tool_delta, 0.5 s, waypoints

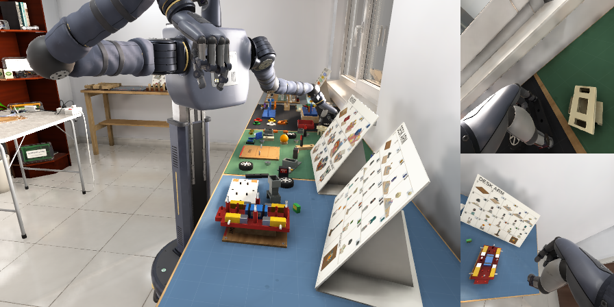R -39 73 642, 0 100 0, 83 0 -56, 16, tips 15 25 124, 15 69 126, 6 44 74, -10 40 66, -22 39 59. L 555 438 1712, 0 100 0, -97 0 23, 57, tips 15 4 125, 15 -91 127, 6 -43 69, -10 -40 61, -21 -40 55. Base. Camera 1216, 0 33 94, 100 0 0

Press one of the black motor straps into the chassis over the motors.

R499500500500500500501t500500500i500500500m500500500l500500500 L501500472500500500485t501461499i501528500m500500495r500499496l500499496 B500500500
